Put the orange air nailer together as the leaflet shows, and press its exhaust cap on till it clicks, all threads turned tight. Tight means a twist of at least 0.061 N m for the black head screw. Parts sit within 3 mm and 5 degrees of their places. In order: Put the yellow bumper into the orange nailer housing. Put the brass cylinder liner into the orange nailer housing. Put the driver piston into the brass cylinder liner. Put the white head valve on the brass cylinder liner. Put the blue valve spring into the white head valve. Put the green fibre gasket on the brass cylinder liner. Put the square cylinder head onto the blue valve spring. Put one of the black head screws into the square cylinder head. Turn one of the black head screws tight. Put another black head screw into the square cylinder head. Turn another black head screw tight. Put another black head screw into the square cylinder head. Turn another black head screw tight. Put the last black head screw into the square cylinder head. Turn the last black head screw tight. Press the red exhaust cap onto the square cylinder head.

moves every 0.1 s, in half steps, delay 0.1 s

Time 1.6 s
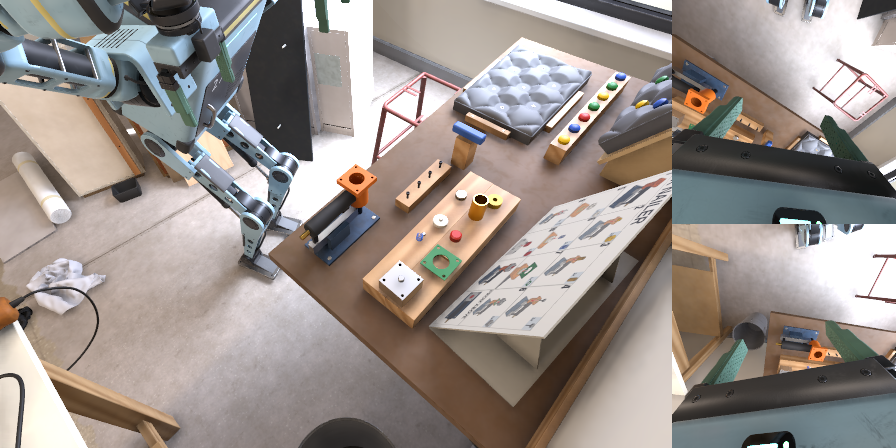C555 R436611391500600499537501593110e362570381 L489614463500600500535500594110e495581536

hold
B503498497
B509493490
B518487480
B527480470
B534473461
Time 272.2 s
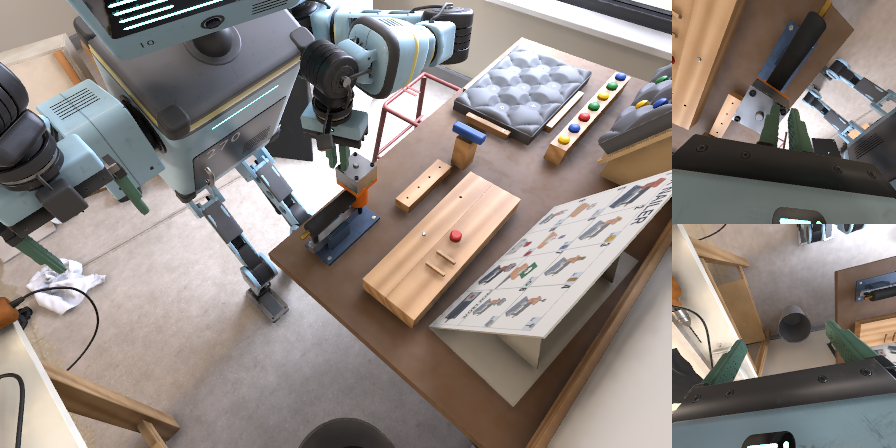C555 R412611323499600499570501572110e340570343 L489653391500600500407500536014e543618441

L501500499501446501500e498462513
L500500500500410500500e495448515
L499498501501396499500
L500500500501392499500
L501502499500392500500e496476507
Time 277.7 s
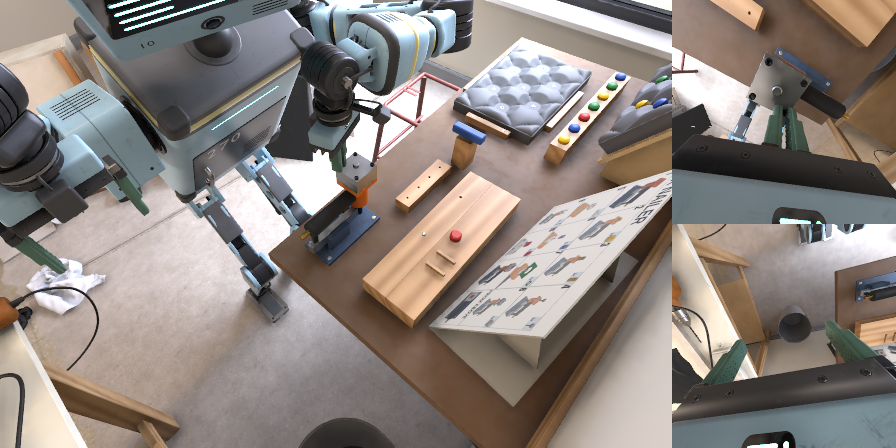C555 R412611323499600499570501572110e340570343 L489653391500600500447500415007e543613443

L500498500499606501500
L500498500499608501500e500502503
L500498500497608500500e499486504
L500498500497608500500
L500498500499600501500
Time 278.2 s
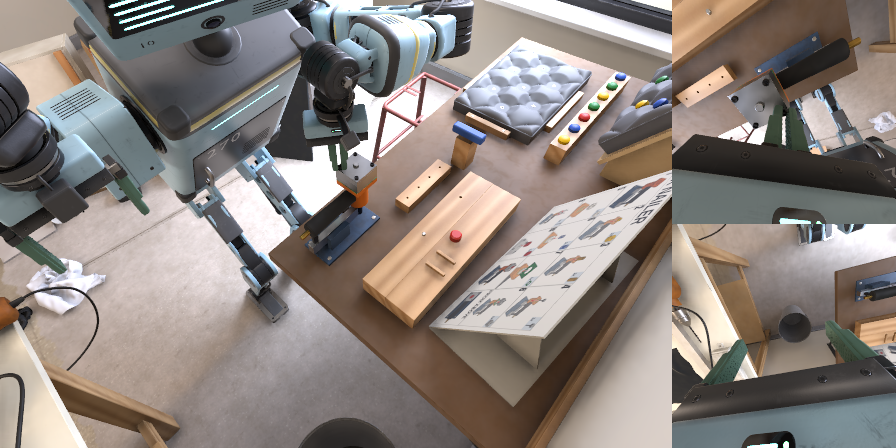C555 R412611323499600499570501572110e340570343 L489653391500600500400500500007e543615443

L500498500500562500500
L497498500500522500500
hold
hold
L497498500500500500510
L497498500500500500507
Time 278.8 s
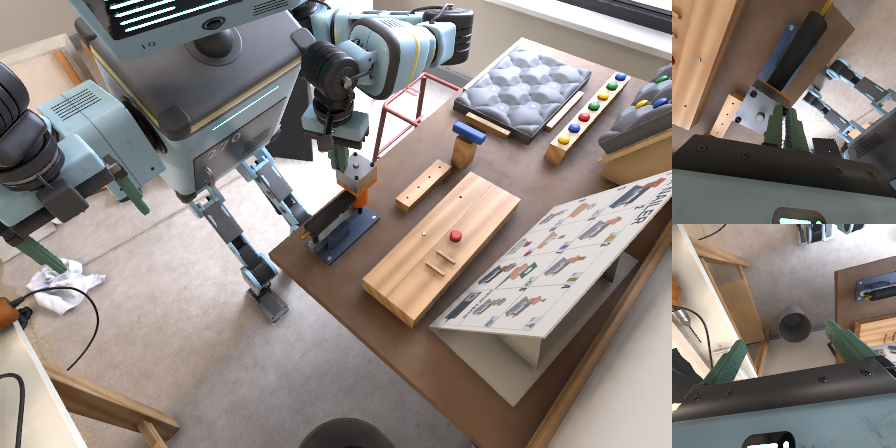C555 R412611323499600499570501572110e340570343 L489653391500600500407500537007e543618441

hold
hold
L503500500500476500500e503486506
L503500500500432500500e500456517
L500498500500402500500e497448517
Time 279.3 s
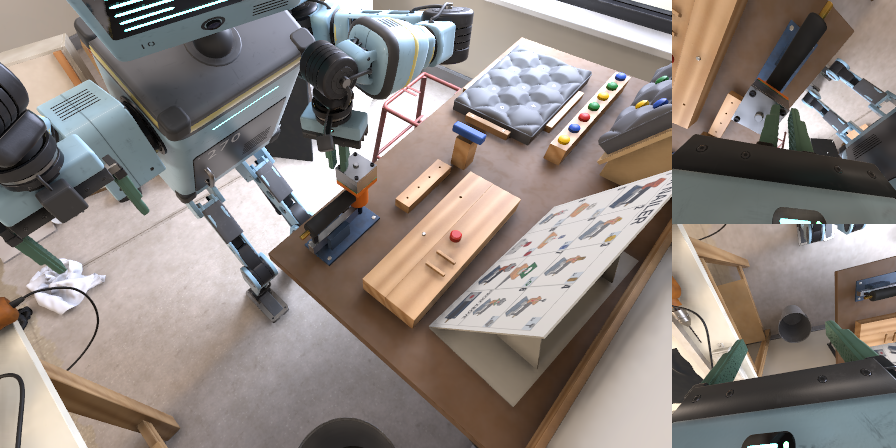C555 R412611323499600499570501572110e340570343 L489653391500600500405500531014e543617442

L499498501500394500500
L500500500501394501500e497476508
L500500500501392501500
L500500500501392499500e497470511
L501500501501394499500
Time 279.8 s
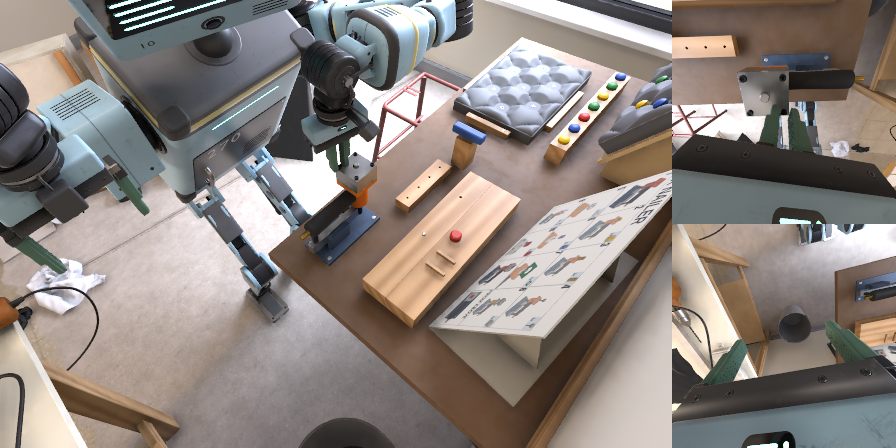C555 R412611323499600499570501572110e340570343 L489653391499600500421500439014e542607445

L500500500500394500500
L500500500500396500500
L500500500501396499500
L500500500501396499500
L500500500500394500500
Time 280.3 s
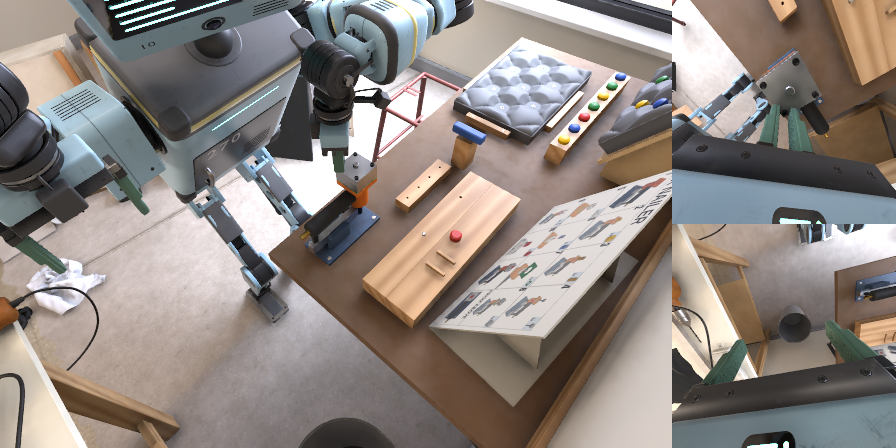C555 R412611323499600499570501572110e340570343 L489653391500600500508500400014e541601447

L500500500500392500500e493476507
L500500500500392500500
L500500500501394499500e489466508
L500500500503394500500
L501498499500392500500
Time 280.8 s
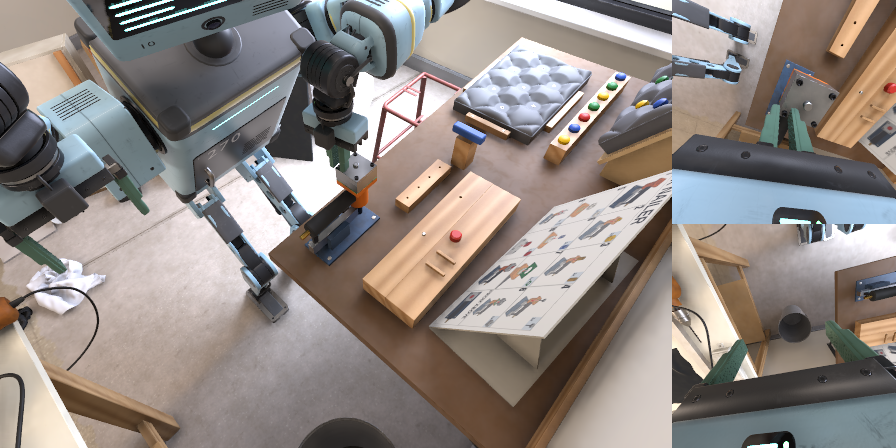C555 R412611323499600499570501572110e340570343 L489653391500600500588500452014e539594449

L500500500500392500500e487470510
L500500500500394500500
L500500500500394500500e483466508
L500498500500392500500
L500498500500394500500e480466508
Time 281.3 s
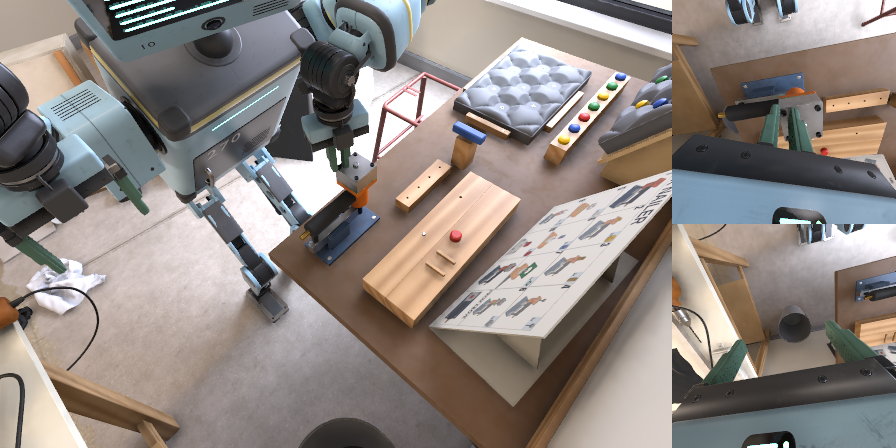C555 R412611323499600499570501572110e340570343 L489653391500600500587500549014e535586451

L500500500500396500500
L500500500501398499500e489482503
L500500500501398499500e500500500
L501500499500410500500
L503500500500448500500
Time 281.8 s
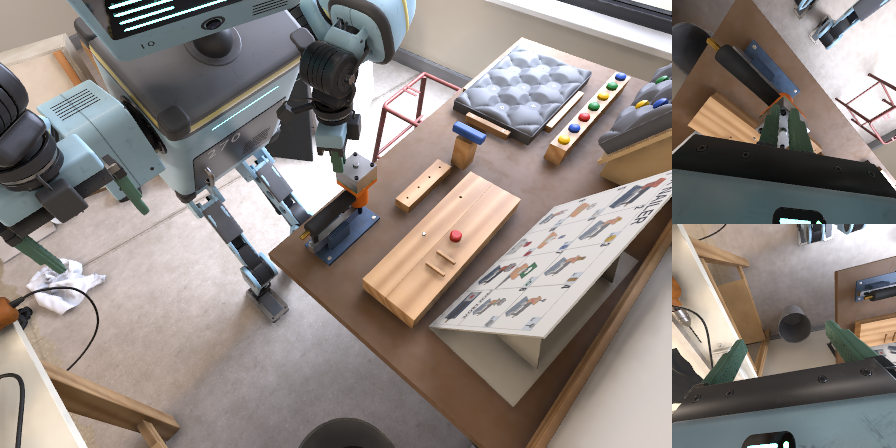C555 R412611323499600499570501572110e340570343 L489653391500600500508500600014e532580452

hold
L499500501
L500500500500500500486
L500500500
hold
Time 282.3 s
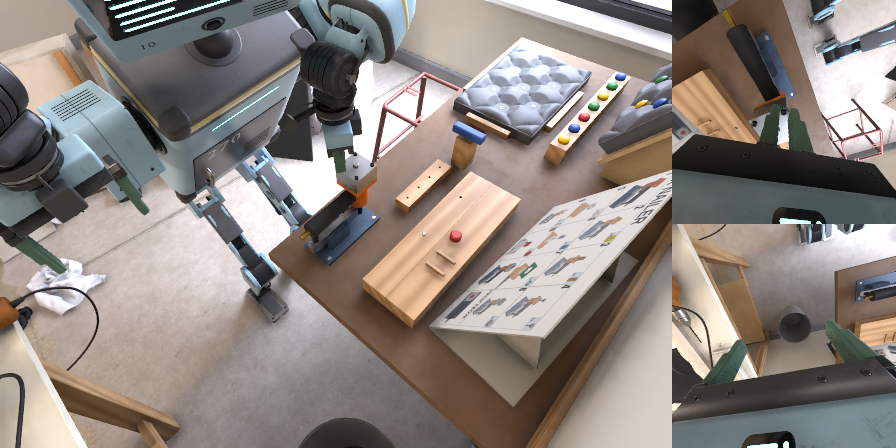C555 R412611323499600499570501572110e340570343 L489653391500600500485500599010e531579452

hold
L499500501500514500500e511516497
L499500501500550500500e536556488
L499500501500584503500
L499500501500598503500
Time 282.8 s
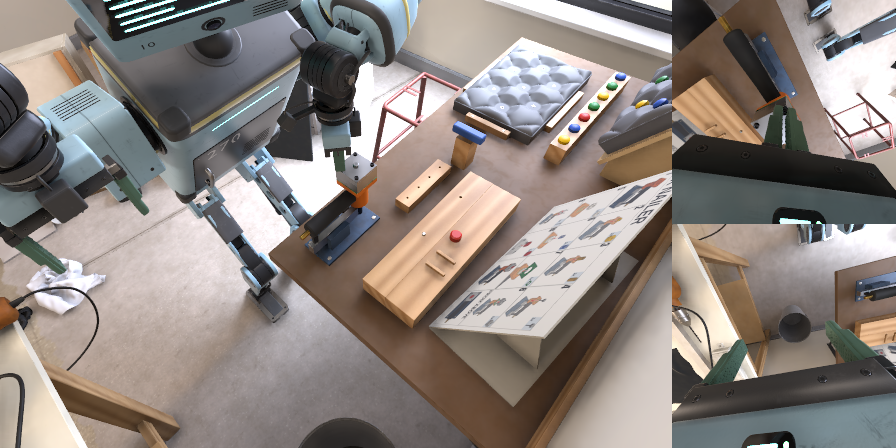C555 R412611323499600499570501572110e340570343 L489653391501600500501500600006e534585451

L499500501500600500500
L499500501500598500500
L499500501501598501500
L499500501501600501500e510526493
L499500504499600501500
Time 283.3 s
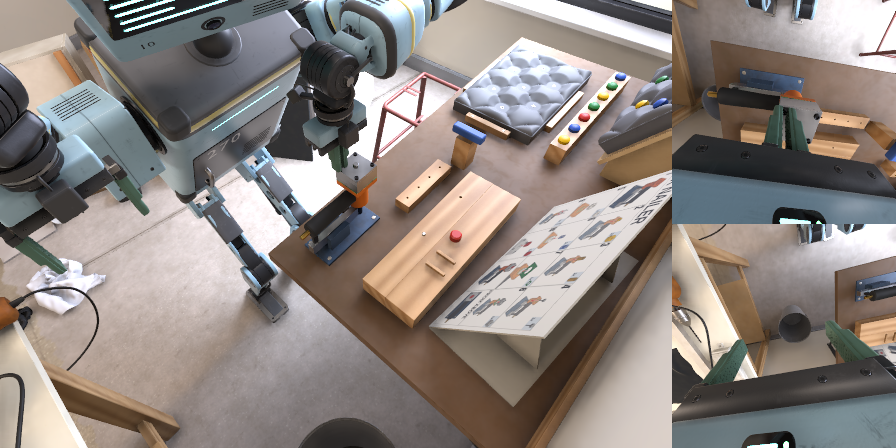C555 R412611323499600499570501572110e340570343 L489653391500600500580500560006e539596448

L500500503499600501500
L500500503500588500500
L500500503501552499500e500506494
hold
hold
